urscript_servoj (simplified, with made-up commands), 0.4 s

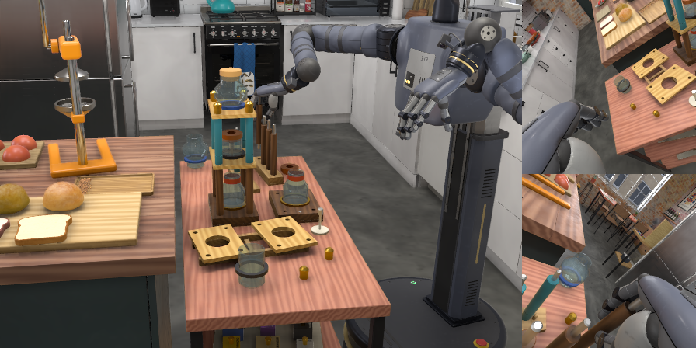R joints 86 59 -100 131 -149 101 -71, 495 -293 166, 20 -17 -97, 77 -59 26, 12, tips 15 33 124, 24 60 125, 6 61 125, -10 40 59, -21 39 54. L joints -4 70 47 131 81 -102 26, 367 410 321, 0 0 -100, -100 0 0, 96, tips 15 12 123, 21 -106 124, 4 -106 125, -13 -107 122, -28 -104 102. Torso joints 653. Base. Camera 1113 1462 699, -31 -88 -36, -94 33 0
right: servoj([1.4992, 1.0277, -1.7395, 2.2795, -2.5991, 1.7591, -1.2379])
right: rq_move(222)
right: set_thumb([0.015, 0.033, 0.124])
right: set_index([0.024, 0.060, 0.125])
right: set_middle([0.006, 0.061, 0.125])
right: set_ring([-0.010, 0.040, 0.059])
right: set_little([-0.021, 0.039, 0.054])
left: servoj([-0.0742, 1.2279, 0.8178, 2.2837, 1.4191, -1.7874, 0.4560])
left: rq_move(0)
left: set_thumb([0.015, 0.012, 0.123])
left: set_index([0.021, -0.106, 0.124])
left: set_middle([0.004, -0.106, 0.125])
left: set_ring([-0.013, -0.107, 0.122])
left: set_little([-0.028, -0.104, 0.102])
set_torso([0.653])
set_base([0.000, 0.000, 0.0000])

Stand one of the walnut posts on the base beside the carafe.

right: servoj([1.6312, 0.9437, -1.6237, 2.1999, -2.4301, 1.7746, -1.3911])
right: rq_move(255)
right: set_thumb([0.015, 0.043, 0.121])
right: set_index([0.023, 0.055, 0.123])
right: set_middle([0.006, 0.055, 0.123])
right: set_ring([-0.011, 0.042, 0.056])
right: set_little([-0.021, 0.041, 0.051])
left: servoj([-0.0744, 1.2275, 0.8177, 2.2825, 1.4191, -1.7870, 0.4548])
set_base([0.000, 0.000, 0.0001])
